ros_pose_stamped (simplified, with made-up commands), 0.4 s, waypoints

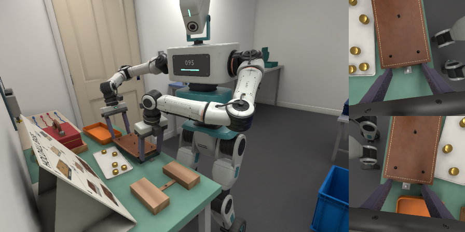R 365 -310 854, 4 24 -97, 99 -15 0, 76. L 408 -40 855, -4 -24 -97, -99 17 0, 76. Base. Camera 874 517 1281, -71 -62 -34, -63 77 -7
right_pose: {position: {x: 0.3652, y: -0.3104, z: 0.8543}, orientation: {x: -0.751, y: -0.649, z: -0.094, w: 0.080}}
right_gripper: {position: 0.0761}
left_pose: {position: {x: 0.4082, y: -0.0397, z: 0.8545}, orientation: {x: 0.641, y: -0.758, z: 0.079, w: 0.096}}
left_gripper: {position: 0.0761}
base: {forward: 0.0000, left: 0.0000, turn_left: 0.000}

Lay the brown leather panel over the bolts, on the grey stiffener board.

right_pose: {position: {x: 0.3653, y: -0.3094, z: 0.8533}, orientation: {x: -0.754, y: -0.645, z: -0.094, w: 0.079}}
right_gripper: {position: 0.0762}
left_pose: {position: {x: 0.4119, y: -0.0400, z: 0.8535}, orientation: {x: 0.642, y: -0.757, z: 0.078, w: 0.095}}
left_gripper: {position: 0.0765}
